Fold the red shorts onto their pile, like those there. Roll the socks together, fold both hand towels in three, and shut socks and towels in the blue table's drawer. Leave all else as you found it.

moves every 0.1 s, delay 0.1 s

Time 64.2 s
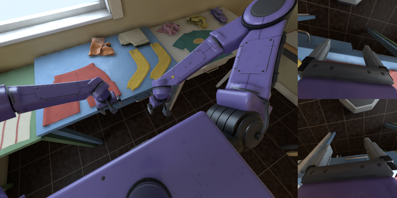C562 R509651309500600500412500453094e571542326 L443652308500600500412500453094e392553258 E472563

hold
E508499
E529497
E561493
E595489
E625485
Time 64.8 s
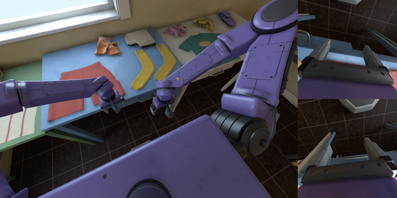C562 R520651306500600500406500465094e584542315 L454652314500600500406500465094e397553271 E480562

E646483
E656482
E654482
E641483
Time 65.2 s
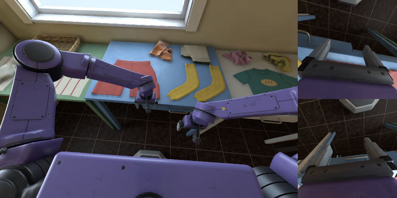C558 R558652279500600500403500522094e616544251 L507653322500600500403500523094e436555318 E513558

E616486
E583490
hold
hold
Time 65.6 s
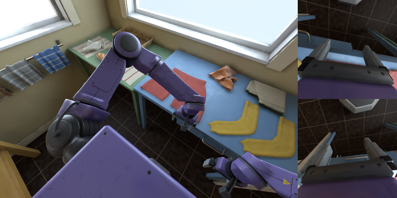C555 R573653247500600500422500562094e614545197 L546655307500600500422500562094e480556335 E539555

hold
hold
hold
hold
hold
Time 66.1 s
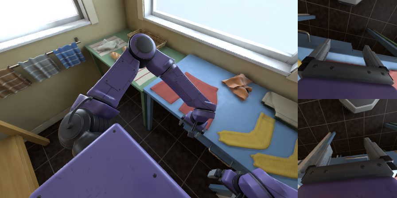C554 R574654241500600500427500568094e611545188 L552655303500600500427500568094e488556335 E543554

R503497501500503500500 L498497499500498500500
R507493503500506500494 L497493498500495500494
R513488506500511500500 L494488497500491500500
R518484508500514500496 L492483496500488500496
R522480510500518500500 L490479495500485500500
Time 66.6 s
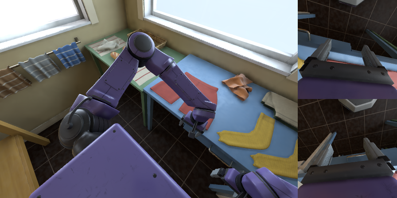C554 R577651242500600500432500573084e611545186 L551653302500600500423500564084e487555336 E543554

R525478511500520500496 L489477493500483500496
R527476512500522500500 L488476493500482500500
R527476512500522500495 L488475493500481500495
R528476512500523500500 L488475493500481500500
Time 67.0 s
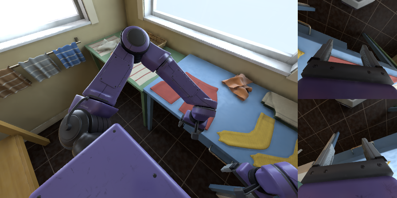C554 R586644246500600500452500588075e609543179 L547644300500600500411500546075e482550336 E543554

R528476512500523500495 L488475492500481500495
R528476512500523500500 L487475493500481501500
R527476512500522500496 L488475493499481501496
R527475512500522500500 L488475493499481500500
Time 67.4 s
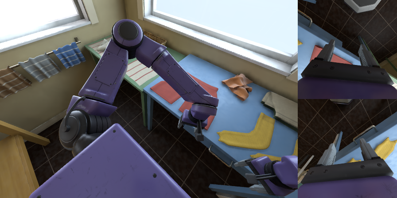C554 R595636250500600500475500597066e608542177 L543636298500600500404500526066e478546336 E543554

R527475512500522500496 L488475493500481500496
R528475512500522500500 L487475493500482500500
R528476512500522499496 L488475493500482500496
R526477511500521499500 L488477493500483500500
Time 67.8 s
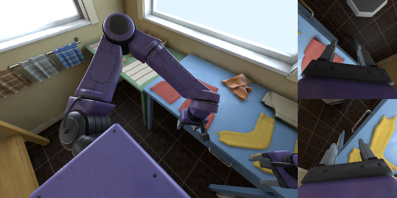C554 R604628254500600500500500600058e608541176 L539628296500600500400500506058e473542336 E543554

R523479510500519500500 L490478494500484500500
R519483509500516500500 L491483495500487501500
R515487507500512500500 L493486496500490501500
hold
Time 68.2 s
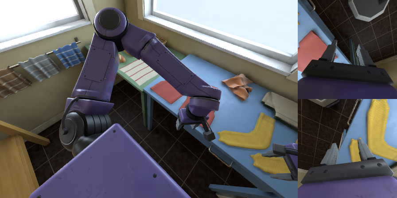C554 R610622257500600500517500598058e607540177 L537623294500600500400500492058e470540336 E543554

R505496502500504500497 L498496499500497500497
R502499501500501500497 L500499500500499500497
R501499500500501500497 L500499500
R500500500
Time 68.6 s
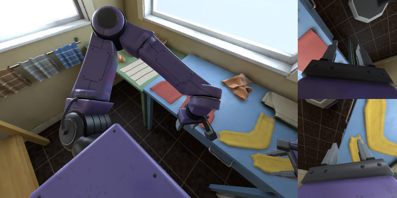C554 R611621258500600500522500598055e607539178 L536621294500600500401500488055e469539336 E543554

hold
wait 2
B503500503
B512500510
B525500521
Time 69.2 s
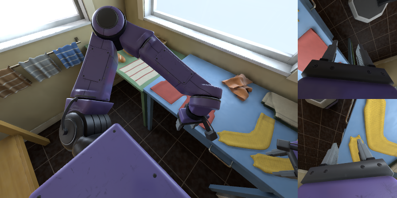C554 R612621258500600501522499597055e608539179 L536621294500600501401500488055e469539337 E543554

B539501533
R503502505 B551502543
R502502505499499500500 L501502504 B560503550
L500501503499499500500 B565503553
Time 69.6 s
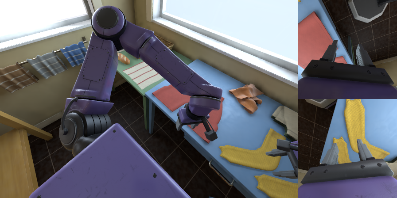C554 R611621258500600500522500598055e607539178 L536621294500600500401500488055e468539336 E543554

B567503555
B567503554
L499500500 B563503553
B556503547
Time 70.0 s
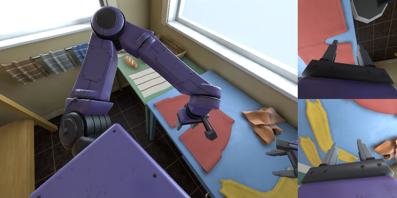C554 R611621258500600500521500598055e606539178 L536621294500600500401500487055e468539336 E543554

B547502539
B535501528
B522501517
R498498496 L499498496
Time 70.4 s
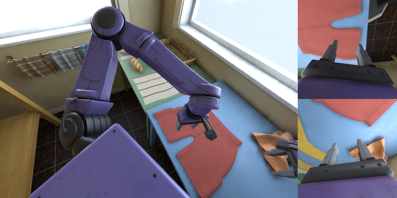C554 R611621257500600499521501598055e606539178 L535621293500600499401500487055e467539335 E543554

R498498496
L499499497
hold
R501501501500501500500 L501501501500501500500
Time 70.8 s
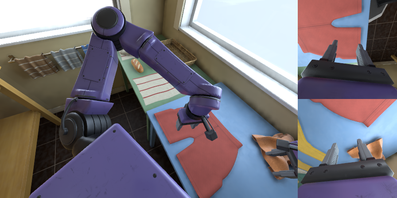C554 R612621258500600500521500598055e607539179 L536621294500600500401500487055e469539336 E543554

L501501502
hold
hold
hold
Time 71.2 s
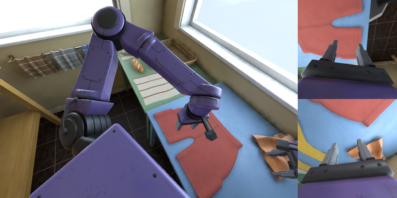C554 R611621258500600500522500597055e607539178 L536621294500600500401500488055e468539336 E543554

E490501
E467502
E434503
E400504
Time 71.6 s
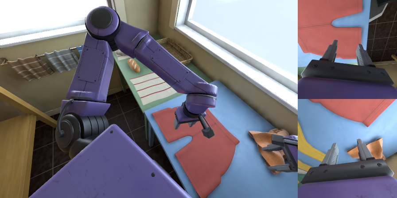C554 R609621265500600500516500599055e610539185 L532621296500600500402500481055e462539334 E539555

E371505
E352506
E346507
E353507
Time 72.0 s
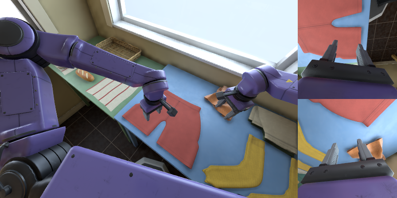C556 R569621323500600500458500591055e614538257 L487621305500600500429500429055e408538296 E505556

E372506
E401504
E438503
hold
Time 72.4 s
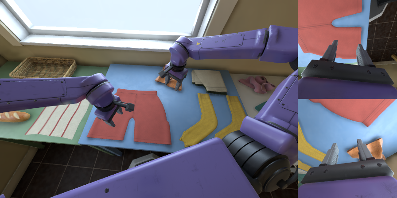C557 R519620346500600500422500562055e589538308 L454620293500600500468500405055e387538250 E478557

hold
hold
hold
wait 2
R497500500500502500500 L508500499500499500500
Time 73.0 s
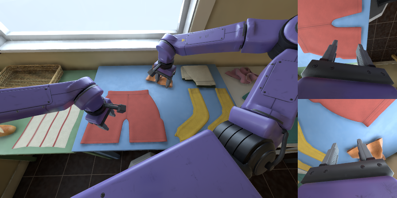C557 R514620347500600500419500559055e585538311 L451620291500600500473500404055e386538246 E476557

R493500501500505500500 L516500499500498500500
R488501502500509500500 L528502498500497500500
R485502504500513500497 L538503497500495500497
R482505504500516500500 L546505496500494500500
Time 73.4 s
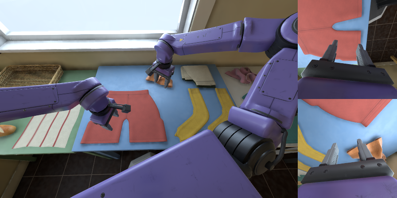C557 R511620347500600500424500565052e582537313 L458620291500600500475500403054e391537250 E476557

R480506505500518500500 L551507495500493500500
R480508504500519500500 L553510495500493500500
R480510504500520501500 L553512495500493499500
R481513504500520501500 L552515495500493499500
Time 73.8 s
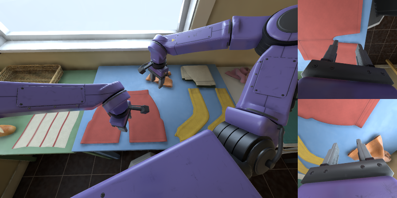C557 R505623349501600500439500579052e576537316 L475623289499600500483500401052e402538261 E476557

R482514504500520501497 L550516495500493499496
R483515504501519500500 L549517495500493499500
R484517503501519500500 L547518495501493499497
R484519503501519500500 L546520495501493499500
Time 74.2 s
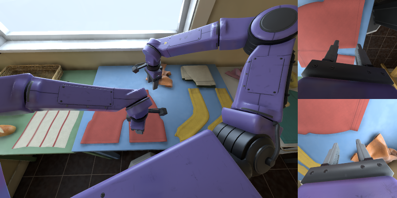C557 R500627350500600500455500589049e571538319 L488628288500600500490499401047e412540268 E476557

R485520503500520500500 L544521495501492500500
R486523503500519500500 L543524495500493500500
R488527502500518501500 L541527495500493500500
R489532502500516501500 L537531495500494499500
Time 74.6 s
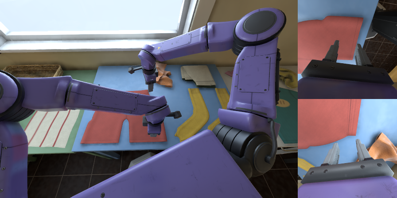C557 R495633351501600500475500597049e565541322 L503635287499600500498500400047e425545274 E476557

R491535501500515501500 L532532495500494499500
R493532501501512500500 L525528496500495499500
R495527501501509500500 L519523497501496499500e523512504
R497517500 L511514499
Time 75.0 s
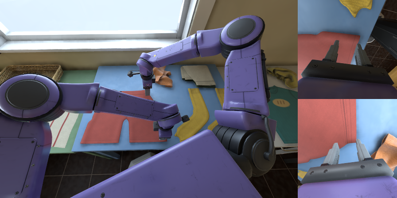C557 R492644351500600500491500600049e560546325 L513644285500600500504500400047e437552278 E476557

R498509500500503500500
L502502500500500500500
hold
hold
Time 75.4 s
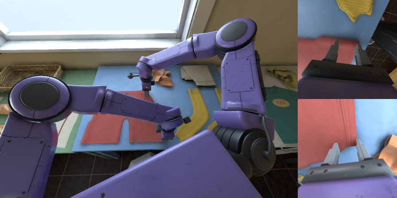C557 R492647351500600500494500600049e558548326 L515647285500600500506500400047e440554278 E476557

hold
R500501499 L500502500
R501503499 L500504500
R501507499 L499507500
R501510499 L499509500
